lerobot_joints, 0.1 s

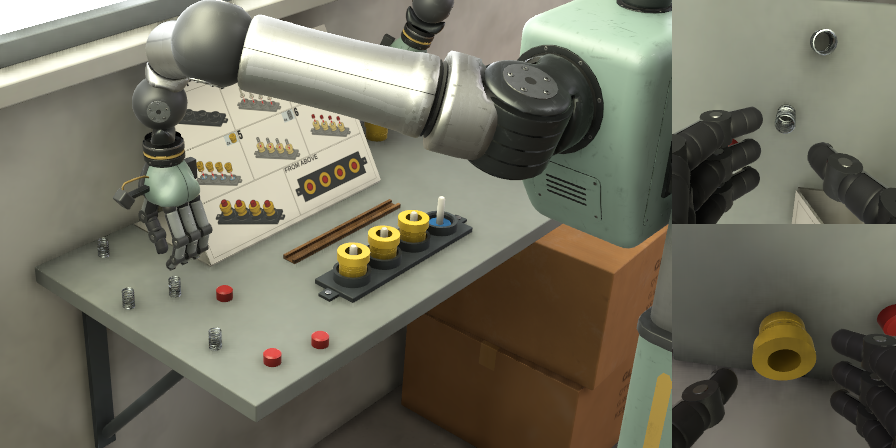R joints 96 40 -116 65 -51 12 11, 726 -331 71, 31 15 -94, -35 94 3, 63, tips 0 -41 145, 23 39 146, 0 40 146, -23 39 146. L joints 107 39 -128 83 -67 18 -47, 581 328 80, -5 0 -100, 100 1 -5, 31, tips 0 25 145, 23 -23 146, 0 -23 147, -23 -23 147. Torso joints 691. Base. Camera -557 1239 942, 58 -65 -49, -73 -68 3
{"right_j1.pos": 95.8, "right_j2.pos": 39.5, "right_j3.pos": -115.7, "right_j4.pos": 64.9, "right_j5.pos": -51.0, "right_j6.pos": 11.8, "right_j7.pos": 10.6, "right_grip.pos": 50, "right_thumb_x.pos": 0.0, "right_thumb_y.pos": -40.6, "right_thumb_z.pos": 144.7, "right_index_x.pos": 23.0, "right_index_y.pos": 39.0, "right_index_z.pos": 146.0, "right_middle_x.pos": 0.0, "right_middle_y.pos": 39.8, "right_middle_z.pos": 146.4, "right_ring_x.pos": -23.0, "right_ring_y.pos": 38.8, "right_ring_z.pos": 146.2, "left_j1.pos": 107.5, "left_j2.pos": 39.3, "left_j3.pos": -127.8, "left_j4.pos": 83.0, "left_j5.pos": -67.5, "left_j6.pos": 18.4, "left_j7.pos": -47.2, "left_grip.pos": 24, "left_thumb_x.pos": 0.0, "left_thumb_y.pos": 25.2, "left_thumb_z.pos": 144.9, "left_index_x.pos": 23.0, "left_index_y.pos": -22.8, "left_index_z.pos": 146.2, "left_middle_x.pos": 0.0, "left_middle_y.pos": -23.2, "left_middle_z.pos": 146.6, "left_ring_x.pos": -23.0, "left_ring_y.pos": -23.2, "left_ring_z.pos": 146.6, "t1.pos": 691.4, "forward.pos": 0.0, "left.pos": 0.0, "turn_left.pos": 0.0}

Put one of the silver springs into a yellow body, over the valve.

{"right_j1.pos": 93.2, "right_j2.pos": 37.6, "right_j3.pos": -115.7, "right_j4.pos": 61.6, "right_j5.pos": -49.1, "right_j6.pos": 12.0, "right_j7.pos": 9.9, "right_grip.pos": 49, "right_thumb_x.pos": 0.0, "right_thumb_y.pos": -39.8, "right_thumb_z.pos": 144.7, "right_index_x.pos": 23.0, "right_index_y.pos": 38.2, "right_index_z.pos": 146.0, "right_middle_x.pos": 0.0, "right_middle_y.pos": 39.4, "right_middle_z.pos": 146.4, "right_ring_x.pos": -23.0, "right_ring_y.pos": 38.8, "right_ring_z.pos": 146.2, "left_j1.pos": 107.5, "left_j2.pos": 39.4, "left_j3.pos": -127.8, "left_j4.pos": 83.1, "left_j5.pos": -67.5, "left_j6.pos": 18.4, "left_j7.pos": -47.2, "left_grip.pos": 24, "left_thumb_x.pos": 0.0, "left_thumb_y.pos": 24.8, "left_thumb_z.pos": 145.0, "left_index_x.pos": 23.0, "left_index_y.pos": -22.7, "left_index_z.pos": 146.3, "left_middle_x.pos": 0.0, "left_middle_y.pos": -23.1, "left_middle_z.pos": 146.6, "left_ring_x.pos": -23.0, "left_ring_y.pos": -23.1, "left_ring_z.pos": 146.6, "t1.pos": 691.4, "forward.pos": 0.0, "left.pos": 0.1, "turn_left.pos": 0.0}
